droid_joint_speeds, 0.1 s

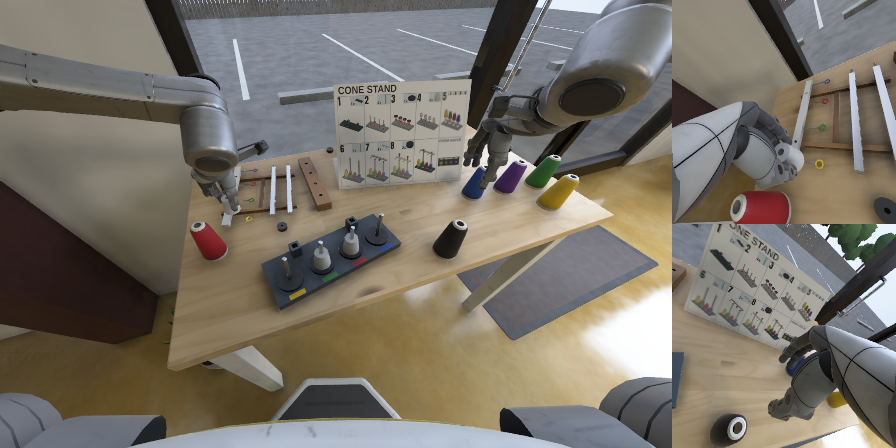R joints 107 92 -89 122 -100 72 -114, 523 -302 203, 0 -1 -100, 98 -17 0, 60, tips 12 12 134, 26 89 136, 7 89 135, -11 43 71. L joints 103 67 -98 117 -110 88 -63, 556 259 96, 1 2 -100, -70 -71 -2, 28, tips 15 -28 134, 25 -72 135, 6 -73 135, -11 -46 61. Torso joints 580. Base. Camera 134 -2 476, 67 -1 -74, -2 -100 0

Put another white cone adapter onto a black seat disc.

[0.00, 0.00, 0.00, 0.00, 0.00, 0.00, 0.00, 0.42, 0.000, 0.000, 0.000, 0.000, 0.000, 0.000, 0.000, 0.000, 0.000, 0.000, 0.000, 0.000, 0.11, -0.36, 0.22, 0.11, 0.06, -0.01, -0.03, 0.87, 0.000, 0.000, 0.000, 0.000, 0.000, 0.000, 0.000, 0.000, 0.000, 0.000, 0.000, -0.009, 0.000, 0.000, 0.000, 0.00]
